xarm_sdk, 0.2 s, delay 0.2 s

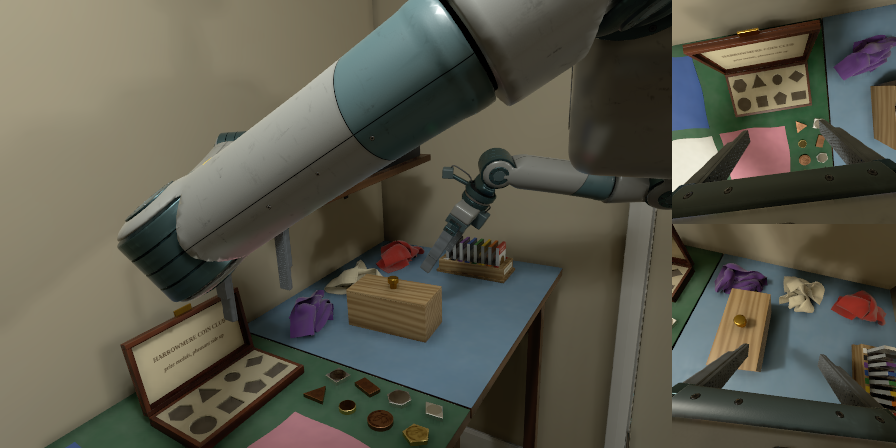R 494 -353 148, 52 3 -85, 7 -100 1, 128. L 615 122 217, 0 0 -100, 0 -100 0, 128. Base. Camera 8 659 589, 59 -75 -30, -80 -60 -8
right.set_servo_cartesian([494.3, -352.9, 148.5, 179.2, -31.6, 4.5])
right.set_gripper_position(850)
left.set_servo_cartesian([614.6, 121.7, 216.6, -179.9, 0.1, 0.0])
left.set_gripper_position(850)
base.move(0.0, 0.0, 0.0)

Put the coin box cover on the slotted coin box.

right.set_servo_cartesian([535.2, -261.7, 138.8, 179.6, -18.9, 5.5])
left.set_servo_cartesian([614.6, 121.9, 216.5, -179.9, 0.1, 0.0])
base.move(-0.1, 0.0, 0.0)
